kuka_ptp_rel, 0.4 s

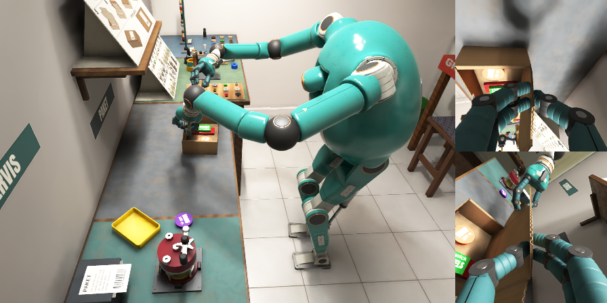R joints 52 48 -26 81 123 -50 -39, 603 -110 220, 31 93 -20, 52 1 85, 0, tips 0 -7 145, 12 7 146, -12 6 147. L joints 79 52 -56 78 91 -60 -139, 629 114 158, 27 -50 -82, 96 13 23, 0, tips 0 8 144, 12 -7 147, -12 -6 146. Torso joints 454. Base. Camera 448 1083 838, 2 -77 -63, -100 -3 0

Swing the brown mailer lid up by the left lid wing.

R: GRIP(7.1)
R: SET_thumb({thumb_x 0.0, thumb_y -27.2, thumb_z 12.4})
R: SET_index({index_x 0.0, index_y 24.1, index_z 10.0})
R: SET_middle({middle_x 0.0, middle_y 23.2, middle_z 8.4})
